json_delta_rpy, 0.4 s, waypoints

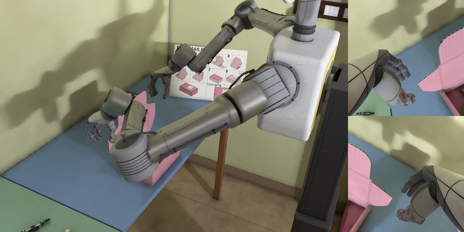R 657 -204 231, -4 16 -99, 100 -1 -4, 40, tips 14 23 134, 25 79 135, 7 79 135, -12 79 132. L 660 201 231, -5 -16 -99, -100 1 5, 40, tips 14 -22 134, 25 -79 136, 6 -79 135, -11 -80 131. Base. Camera -113 1178 1051, 38 -77 -51, -89 -46 3

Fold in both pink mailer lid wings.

{"right": {"position": {"x": 2.9, "y": 1.9, "z": -2.3}, "rotation": {"roll": -0.2, "pitch": 0.1, "yaw": 0.1}, "thumb": {"thumb_x": 0.0, "thumb_y": -0.2, "thumb_z": 0.0}, "index": {"index_x": 0.2, "index_y": -0.1, "index_z": 0.2}, "middle": {"middle_x": 0.0, "middle_y": 0.1, "middle_z": -0.9}, "ring": {"ring_x": 0.0, "ring_y": 0.4, "ring_z": 0.0}}, "left": {"position": {"x": 3.9, "y": 1.3, "z": -2.3}, "rotation": {"roll": 0.0, "pitch": 0.0, "yaw": -0.1}, "thumb": {"thumb_x": 0.3, "thumb_y": -0.1, "thumb_z": 0.0}, "index": {"index_x": 0.2, "index_y": -0.1, "index_z": 0.2}, "middle": {"middle_x": 0.0, "middle_y": 0.7, "middle_z": -0.3}, "ring": {"ring_x": 0.0, "ring_y": 0.1, "ring_z": 0.0}}, "base": {"forward": -0.7, "left": 0.6, "turn_left": 0.0}}
